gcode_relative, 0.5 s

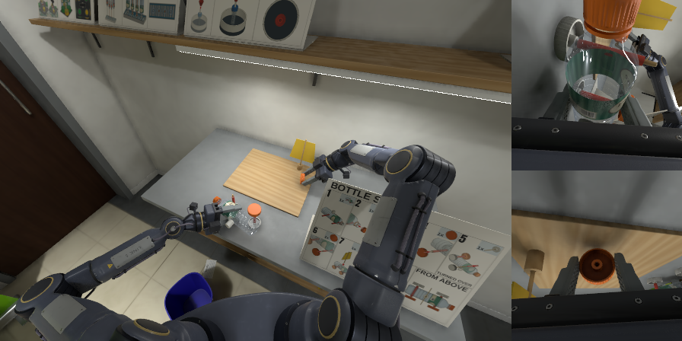R 587 -300 45, 18 60 -78, -96 28 0, 46. L 439 12 53, 26 -93 -25, 20 -20 96, 57. Base. Camera 53 -10 679, 69 -9 -72, -12 -99 0

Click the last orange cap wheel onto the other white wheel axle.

T1 G91 G1 X-0.1 Y-1.1 Z-5.9 A0.0 B0.1 C0.5 S36.9
T2 G91 G1 X0.0 Y0.0 Z0.0 A0.0 B0.0 C0.0 S47.6
